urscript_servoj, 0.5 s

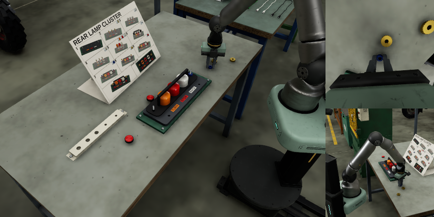R joints 65 31 38 121 -31 38 86, 398 -234 15, 0 0 -100, -100 3 0, 19. Torso joints 462. Base. Camera 566 834 810, 5 -69 -73, -100 -7 1
servoj([1.1418, 0.5422, 0.6705, 2.1136, -0.5451, 0.6593, 1.5033])
rq_move(212)
set_torso([0.462])
set_base([0.000, 0.000, 0.0000])

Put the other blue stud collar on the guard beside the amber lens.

servoj([1.2101, 0.4325, 0.7658, 2.0809, -0.4199, 0.7830, 1.4154])
rq_move(233)
set_base([0.000, 0.000, -0.0002])
